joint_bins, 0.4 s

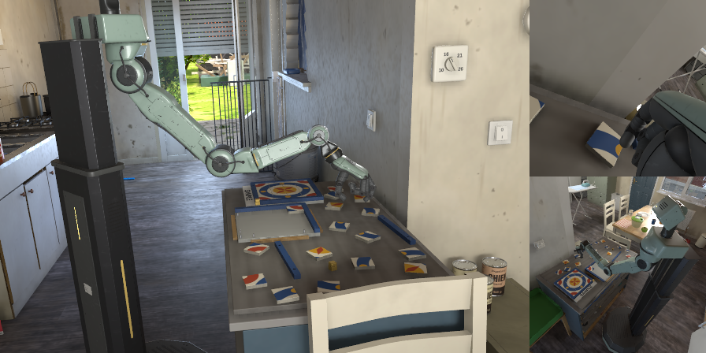R joints 48 36 73 -9 -74 15, 556 -552 68, 0 1 -100, 44 -90 -1, 36, tips 20 18 138, 20 95 139, 8 52 89, -13 48 80. Torso joints 673. Base. Camera -811 -1397 617, 70 65 -27, 67 -74 -5

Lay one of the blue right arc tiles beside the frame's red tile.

126 159 63 113 156 156 82 128 128 128 128 128 128 128 128 128 128 128 128 128 128 128 128
